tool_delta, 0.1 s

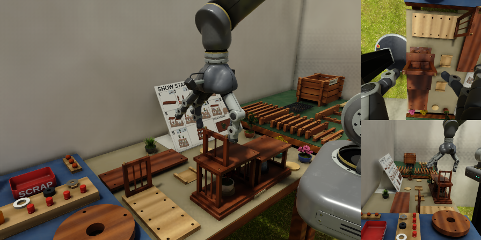R 88 275 667, 0 100 0, -62 1 79, 103, tips 0 -65 176, 30 124 158, 0 62 178, -30 124 158. Base. Camera 524, -1 35 94, 100 3 0

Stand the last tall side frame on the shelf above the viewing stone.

R506507467500500492499t500501500i500501499m500501500r500501499 B500500500
